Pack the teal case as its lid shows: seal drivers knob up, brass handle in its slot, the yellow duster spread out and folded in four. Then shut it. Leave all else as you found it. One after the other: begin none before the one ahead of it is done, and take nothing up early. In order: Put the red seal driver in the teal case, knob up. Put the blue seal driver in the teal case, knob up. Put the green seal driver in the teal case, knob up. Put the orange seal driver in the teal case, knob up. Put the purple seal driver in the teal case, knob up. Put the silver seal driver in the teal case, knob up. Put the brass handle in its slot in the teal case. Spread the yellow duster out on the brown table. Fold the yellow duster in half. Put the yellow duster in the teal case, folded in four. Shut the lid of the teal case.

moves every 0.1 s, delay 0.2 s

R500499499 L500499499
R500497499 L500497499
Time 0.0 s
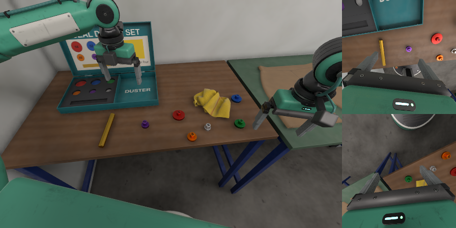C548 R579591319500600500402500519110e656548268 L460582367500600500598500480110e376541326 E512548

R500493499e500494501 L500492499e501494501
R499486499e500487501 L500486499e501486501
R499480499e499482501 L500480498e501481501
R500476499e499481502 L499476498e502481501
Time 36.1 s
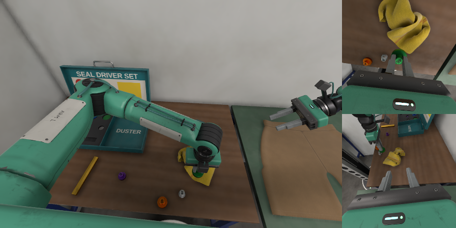C547 R597608343418557499499500600040e663565254 L527644315501600500600499492019e441577344 E505547

L455502531
L456503531e454492491
L456502530e455491489
L456502530e458492487
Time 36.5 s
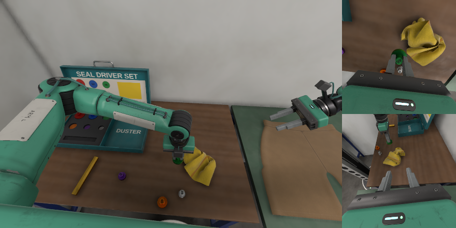C547 R597608343418557499499500600040e663565254 L507645329500600500600499492019e418574342 E505547

L456502530e462492486
L456502531
L456502531
L455502531
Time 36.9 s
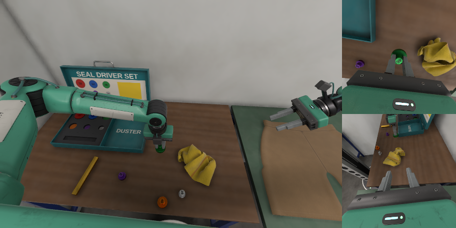C547 R597608343418557499499500600040e663564254 L488647342500600500600500492019e399570336 E505547

L455502530
L456502530e477496485
L456502531e480496486
L456502531e481497486
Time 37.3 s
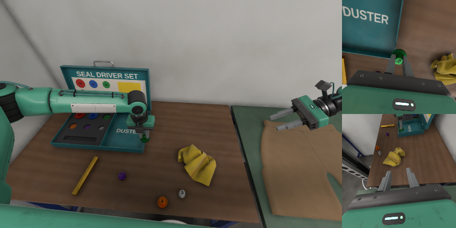C547 R597608343418557499499500600040e663565254 L469648357500600499600500492019e384569328 E505547

L456503530e483497487
L456502530e488498490
L456501531e490500491
L456502530e492499493
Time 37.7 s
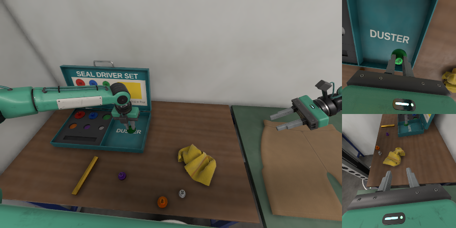C547 R597608343418557499499500600040e663565254 L452649369500600499600500492019e376567321 E505547

L455503530
L457502531
L456502531
L456502530
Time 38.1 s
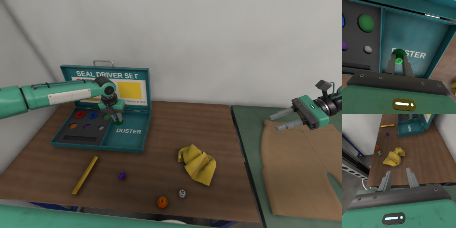C547 R597608343418557499499500600040e663565254 L431650385500600499600499492019e371567317 E505547

L458501529e505502504
L466503524e508502507
L478507515
L489507507
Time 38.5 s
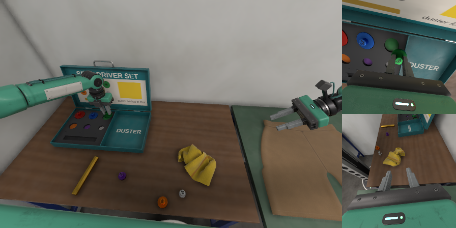C547 R597608343418557499499500600040e663565253 L412652398501600499600499492019e372568317 E505547

hold
hold
hold
hold
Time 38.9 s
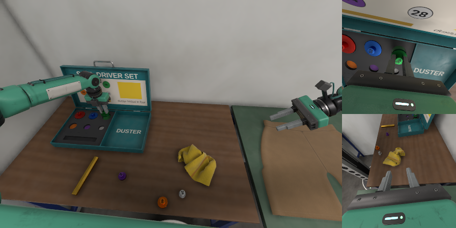C547 R597608343418557499499500600040e663565253 L408655401500600499600500492019e373570318 E505547

hold
L499506499
L499512499
L499513498
L500510499501500500500
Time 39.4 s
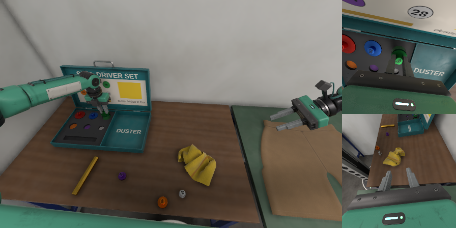C547 R597608343418557499499500600040e663565254 L408656401500600500600500492019e373570319 E505547

L500508499
L500506499
L500503499
hold
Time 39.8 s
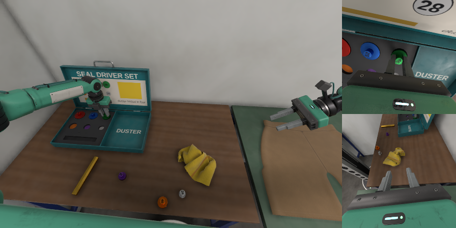C547 R597608343418557499499500600040e663565253 L408661401500600500600500492019e374573319 E505547

hold
hold
hold
L501500499
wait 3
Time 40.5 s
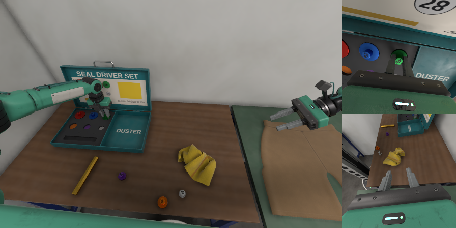C547 R597608343418557499499500600040e663565254 L408662401500600500600500492019e375573319 E505547

L499500498500500500521
hold
L500500499
hold
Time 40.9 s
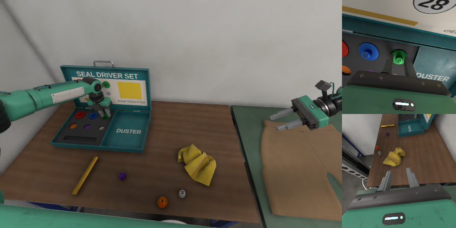C547 R597608343418557499499500600040e663565254 L408662401500600500600500492038e375573319 E505547

L500494498500500500507
L501485497
L508481488
L520485474e490489493
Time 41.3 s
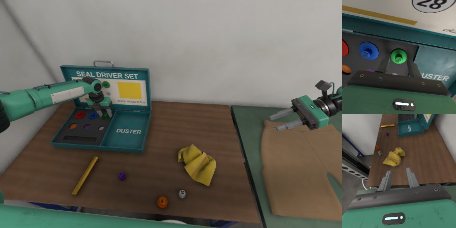C547 R597608343418557499499500600040e663565253 L408661400500600500600500492047e374573319 E505547

L527491464e488490490
L531496460e491495492
L532500458
L532500458
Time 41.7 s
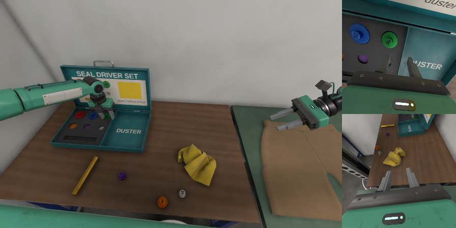C547 R597608343418557499499500600040e663564254 L416655391500600500600500492047e369568315 E505547

L532500458
L532500458
L532500458
L532500458e504501504
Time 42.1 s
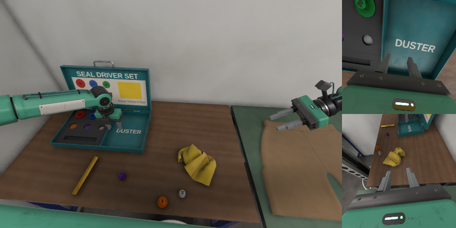C547 R597608343418557499499500600040e663565254 L432656371500600500600500492047e366568311 E505547

L532500458e506502506
L532499458e507504507
L532500458e509505509
L532500459
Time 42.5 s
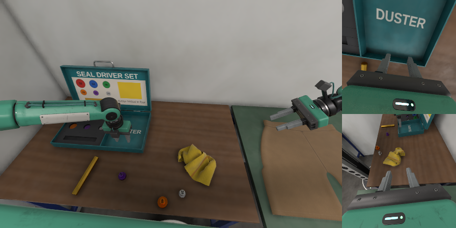C547 R597608343418557499499500600040e663565254 L444656355500600500600500492047e367569312 E505547

L531500459
L531500458
L532500458
L532500458e525512519
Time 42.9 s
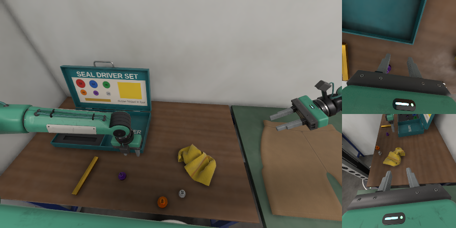C547 R597608343418557499499500600040e663565254 L460656334500600500600500492047e371572316 E505547

L531500458e529512520
L531500459
L532500458
L532500458
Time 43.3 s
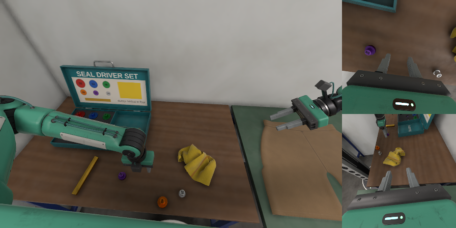C547 R597608343418557499499500600040e663565254 L474656316500600500600500492047e382578324 E505547

L530501459
L529504461
L523510469e538521507
L514517479
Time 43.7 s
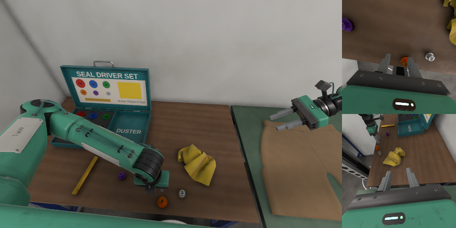C547 R597608343418557499499500600040e663565254 L488657298500600500600500492047e400588332 E505547

L506521489
L501520496
L499514498
L500506499
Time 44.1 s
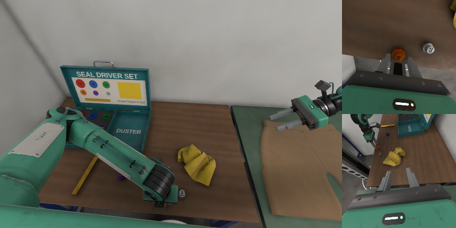C547 R597608343418557499499500600040e663565254 L494665291500600500600500492047e412597333 E505547

L500501499
hold
hold
hold
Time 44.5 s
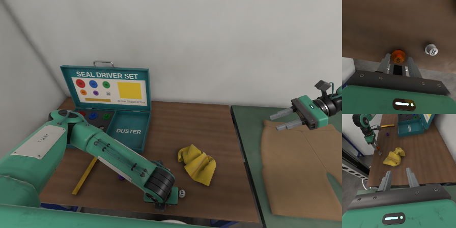C547 R597608343418557499499500600040e663565254 L495667291500600500600500492047e412600332 E505547

hold
L498499500
hold
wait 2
L499500499500500500460
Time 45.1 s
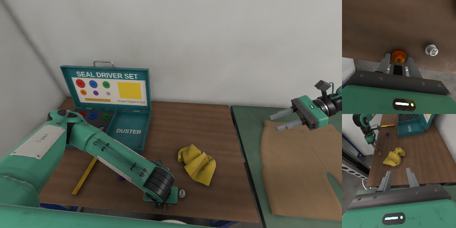C547 R597608343418557499499500600040e663565254 L494667291500600500600500492047e411599332 E505547

L499500499500500500460
L499499499500500500464
L499499499
hold
hold
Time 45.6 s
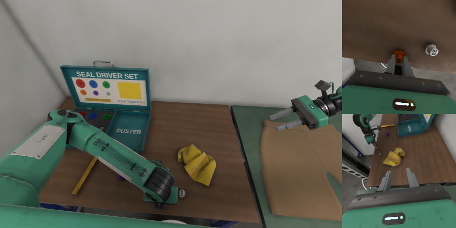C547 R597608343418557499499500600040e663565254 L494667291500600500600500492019e411599332 E505547

L499494499
L499485499
L495474502e496483507
L488464508e487473507
L477466515e470469501
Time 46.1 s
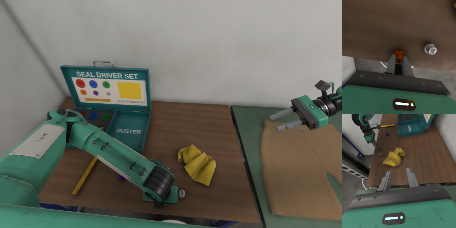C547 R597608343418557499499500600040e663565254 L494664291500600500600500492019e411598332 E505547

L465480523e452470490
L458493528e443473481
L456498530e442477474
L456499530e447477471
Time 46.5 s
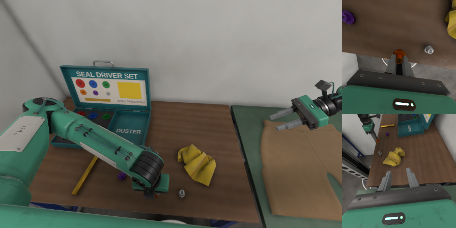C547 R597608343418557499499500600040e662565254 L485652297500600500600500492019e398586332 E505547

L457500530e452478469
L457500531e457480467
L456500530e462482466
L456500530e467484467
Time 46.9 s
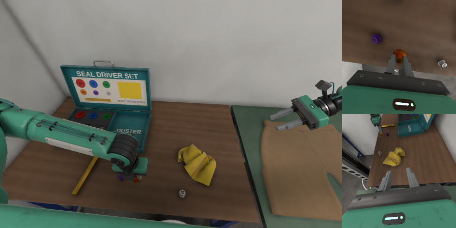C547 R597608343418557499499500600040e663565254 L466651311500600500600500492019e375575319 E505547

L456499529e471485468
L457499530
L457499530
L457500530
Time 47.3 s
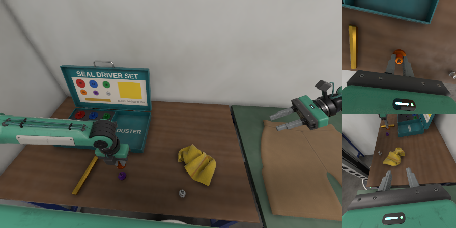C547 R597608343418557499499500600040e663565254 L447652325500600499600500492019e360568304 E505547

L457500530
L456500530
L457499530
L457499530e495494491
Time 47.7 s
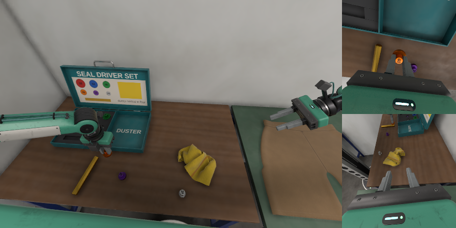C547 R597608344418557499499500600040e663565254 L430652337500600499600500492019e352565292 E505547

L457499530e497493495
L457500530
L457500530
L457499529
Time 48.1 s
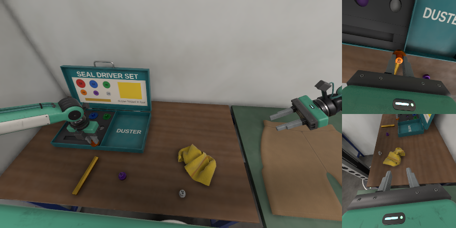C547 R597608344418557499499500600040e663565254 L409652352500600499600500492019e350563287 E505547

L457499530
L457499530
L457499530
L458500529e508501516
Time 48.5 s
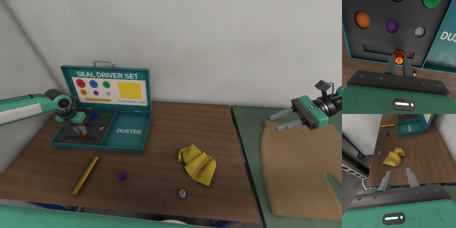C547 R597608343418557499499500600040e663565254 L392652364500600499600500492019e350563288 E505547

L460500527e509500516
L467501523
L478505514
L489506507
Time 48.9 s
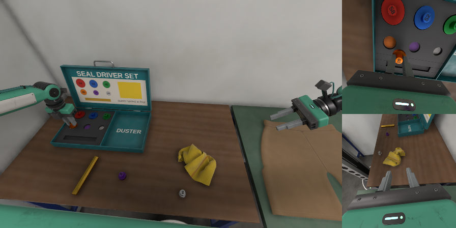C547 R597608343418557499499500600040e663565254 L371652379500600499600499492019e353564293 E505547

hold
hold
hold
hold
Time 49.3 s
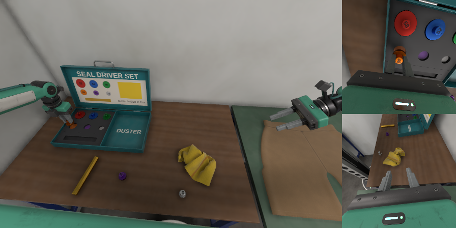C547 R597608343418557499499500600040e664565254 L365655384500600500600500492019e355565296 E505547

hold
hold
L501499499
hold
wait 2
